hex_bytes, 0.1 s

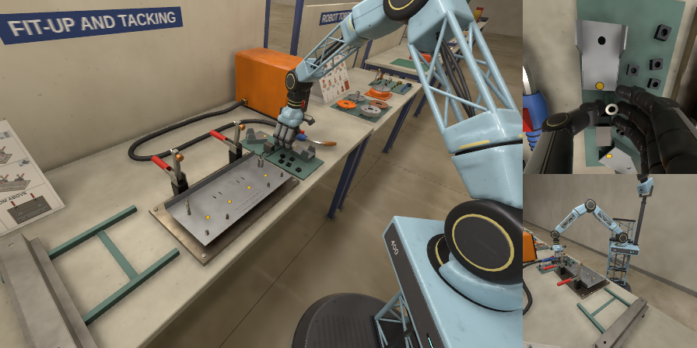R 150 584 922, -4 100 -6, -66 -7 -75, 17, tips 0 -19 174, 30 18 176, 0 21 178, -30 16 176. Base. Camera 1433, 3 64 77, 100 -5 0

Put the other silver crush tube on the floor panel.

800800800800800800FCE8008008008008008008007ED7F7800800800800800800
